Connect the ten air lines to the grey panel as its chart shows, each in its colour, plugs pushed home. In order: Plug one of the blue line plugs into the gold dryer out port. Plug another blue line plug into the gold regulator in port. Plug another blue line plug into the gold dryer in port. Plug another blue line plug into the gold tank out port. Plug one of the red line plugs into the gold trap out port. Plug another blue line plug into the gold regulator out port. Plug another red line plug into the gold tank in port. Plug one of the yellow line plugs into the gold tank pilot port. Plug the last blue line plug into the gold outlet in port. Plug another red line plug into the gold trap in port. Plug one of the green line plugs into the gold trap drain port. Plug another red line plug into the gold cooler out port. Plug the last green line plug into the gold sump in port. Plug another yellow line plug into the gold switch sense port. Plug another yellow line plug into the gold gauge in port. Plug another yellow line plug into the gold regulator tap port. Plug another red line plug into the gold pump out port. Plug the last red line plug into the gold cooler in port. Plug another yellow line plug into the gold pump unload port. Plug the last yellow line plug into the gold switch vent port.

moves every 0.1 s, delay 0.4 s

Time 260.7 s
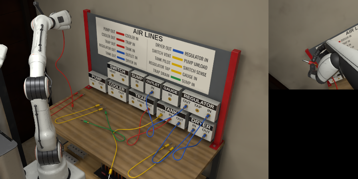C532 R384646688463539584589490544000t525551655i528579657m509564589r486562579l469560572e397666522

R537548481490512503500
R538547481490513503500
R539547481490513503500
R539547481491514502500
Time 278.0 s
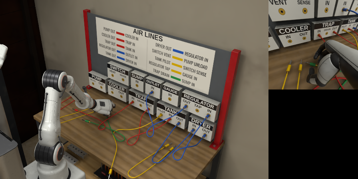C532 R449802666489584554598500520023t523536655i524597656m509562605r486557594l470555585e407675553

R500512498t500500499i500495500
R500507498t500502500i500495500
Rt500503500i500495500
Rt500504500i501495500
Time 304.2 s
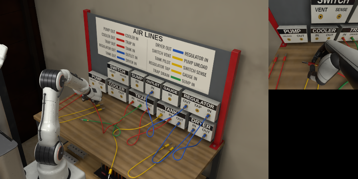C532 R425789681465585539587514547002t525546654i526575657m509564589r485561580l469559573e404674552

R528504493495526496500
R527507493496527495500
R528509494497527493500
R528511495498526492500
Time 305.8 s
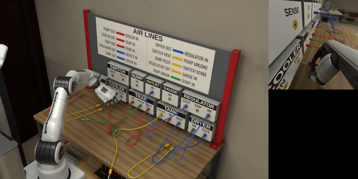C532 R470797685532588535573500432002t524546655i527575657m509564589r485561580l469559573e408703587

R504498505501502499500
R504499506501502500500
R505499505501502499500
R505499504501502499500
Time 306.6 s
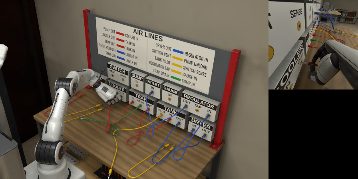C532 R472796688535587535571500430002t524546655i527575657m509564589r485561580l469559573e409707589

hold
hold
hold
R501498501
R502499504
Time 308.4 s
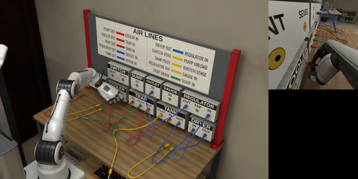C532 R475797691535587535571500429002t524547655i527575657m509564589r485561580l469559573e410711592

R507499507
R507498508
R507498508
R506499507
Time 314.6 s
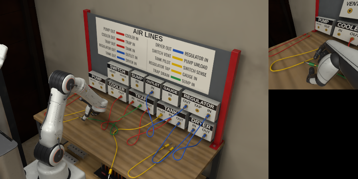C532 R418802650446584510518500598023t524536655i524597657m509562605r486557594l469556584e417675549

R499515502t500501500i501495500
R500513500t500502500i501494500
R500508499t500503500i501494500
R500502499t500504500i500494500
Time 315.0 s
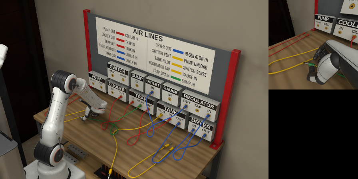C532 R417808654446584510520501598014t525542655i524592657m509562605r486557594l469556584e418677553

R500501498i500495500
Rt499504500i500495500
Rt499504500i500495500
Rt499504500i501495500
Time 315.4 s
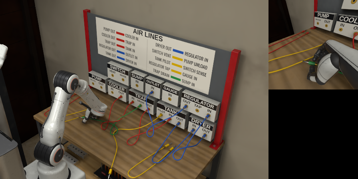C532 R417812655446584511521501598008t525544655i526585657m509562605r486557594l469556584e419679557

Rt499501499i500498499
Rt500506497i501494496m500500498r500501497l501500498
Rt501511494i502489493m500500495r500500496l501501496
R500494498501500500500t501514494i503487493r500500496
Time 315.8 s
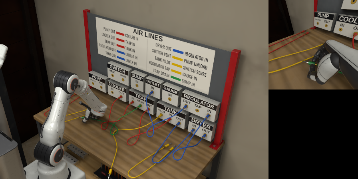C532 R417812655446584511522501598002t525547655i526580657m509562605r486557594l469556584e419679557

R502485498503501499500m500500495r500500496l501501496
R507473499503504497500t501511496i502490495m500500496r500500496l501501497
R512464500503508495500t500507498i499494498m500500496r500501496l501501497
R520461501502514493500m500500496r500501496l500501497
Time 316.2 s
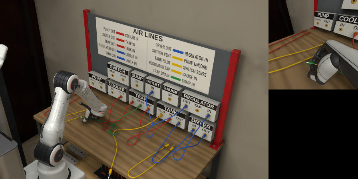C532 R417812654446584511521501598000t525548654i526578656m509562603r486557591l470556582e419680557

R527464502500520492500t501509496i500492496m500500496r500501496l500501497
R531469504499522493500t502511495i502490495m500500496r499501496l500501497
R532473504498523493500t502513495i502489494m500500496r499501497l500501497
R532476503498524494500t503514494i503488493m500501497r499501497
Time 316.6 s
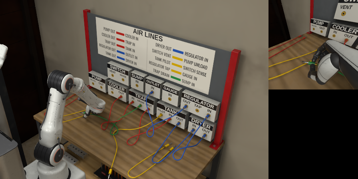C532 R421800655453586520530495595000t524549654i526578656m509562596r486558586l470558577e415674549

R531478501498525495500t503515493i503487493m500501497r500502498
R530480500498525496500m500502498l500500499
R529480500498525496500r500502499
R528480499498525497500
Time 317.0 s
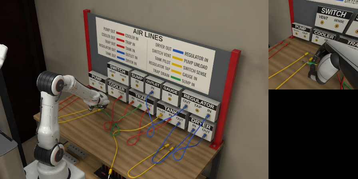C532 R436788658470590531560492580000t524549654i526578656m509562591r486559581l469559573e407669536

R528480498498525497500
R528481496499525498500
R527482496499525498500
R526482496500526499500
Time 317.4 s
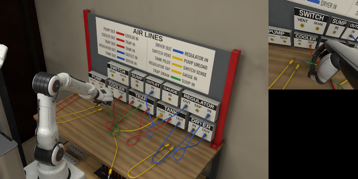C532 R450779658488592537585490553000t525549654i528577656m509564589r486560580l469560572e404668532

R525483496500525500500
R526483495500525500500
R527483495501525500500
R527484496502525501500
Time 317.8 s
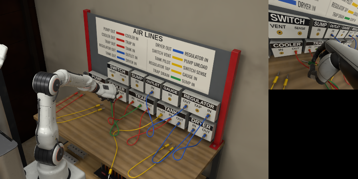C532 R462771657503592538598489518000t525549654i528577656m509564589r486561579l469560572e403668533

R527485497502525501500
R529485498503525501500
R531487501504525501500
R533491509505524502500
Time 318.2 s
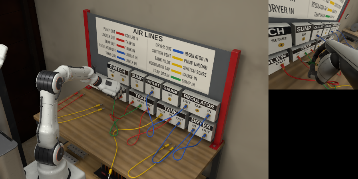C532 R474764655516592536598491480000t525549654i528577656m509564589r486561579l469560572e405670540

R532497518505522502500
R525503519504515501500
R515505516503507500500
R507502509
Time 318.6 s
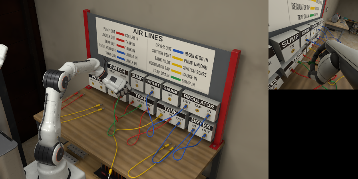C532 R487758655526591533584496446000t525549654i528577656m509564589r486561579l469560572e409674551

R503500503t503515493
Rt503514493i500489494
Rt503509495i499493496
Rt502506497i499496498
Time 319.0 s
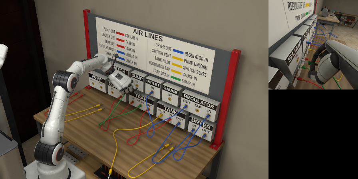C532 R496759662530590532572500431000t525549654i528577656m509564589r486561579l469560572e416683565

hold
R501499499
R504498503499499500500
R507498506499498501500
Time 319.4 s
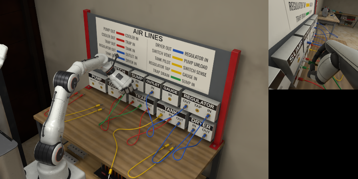C532 R497759663531589533572500431001t526549654i526578656m509564589r486561579l469560572e416684566

R507499507
R506499505i501495498
hold
R501498500t501507497i501494497
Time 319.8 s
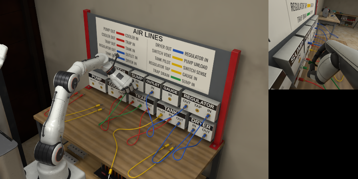C532 R498759665531590532573500431001t527549654i526578656m509564589r486561579l469560572e416685567

Rt501509496i501493496
Rt501510495i502491495
R500499499t501513494i502489494
R498498496t502514493i503488493
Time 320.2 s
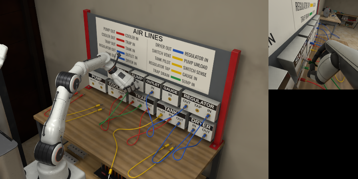C532 R500759666530590532573500432001t527549654i526578657m509564589r486561579l469560572e418687569

R497498494500497500500
R498499495500489499500t501511495i502490495
R500499497501485499500t500507497i500493496
R501498499501490500500t500509496i500491495
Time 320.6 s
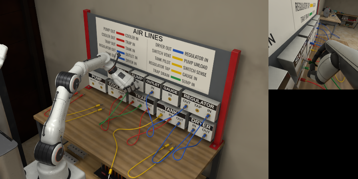C532 R500759666530590532573500432000t526549654i526578656m509564589r486561579l469560572e418687569

R502498501t500511495i501490495
R503499503
R504500503t500507497i501494497
Rt500506497i501495497
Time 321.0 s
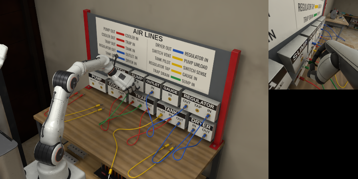C532 R499759665525589537583500444000t527550654i527578657m509564589r486561579l469560572e416682563

Rt501507497i501494497
Rt502508496i501492496
R501498501t502510496i502490495
Rt502511495i502489494
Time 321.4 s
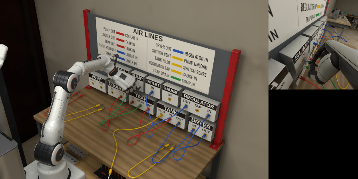C532 R500759667525590537583500444000t525550654i526578657m509564589r486561579l469560572e417682563

Rt503513494i503488493
Rt503514494i503487493
hold
R500497499t503513494
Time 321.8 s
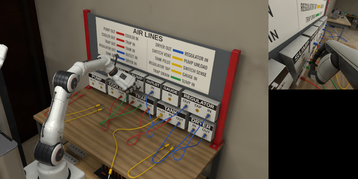C532 R500759667525589537583500444000t525550654i526578657m509564589r486561579l469560572e417683563

R498497497i501486492
R497499495500501500500
R498502496497505502500t502510495i501489494
R500502499496507503500t501506497i501494497
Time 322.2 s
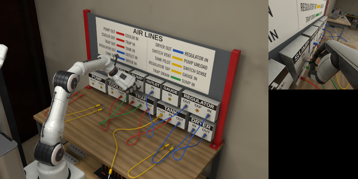C532 R500759667525589537583500444000t525550654i528579657m509564589r486561579l469560572e417683563

R501502501i501493497
R502500501499501501500t501508496i501492496
R503499503
R504499504t501506497i501495497
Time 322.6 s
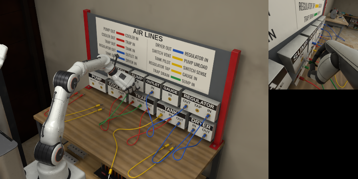C532 R499760666525591534580500441000t526550654i526578657m509564589r486561579l469560572e417683564

R503499501
hold
hold
hold
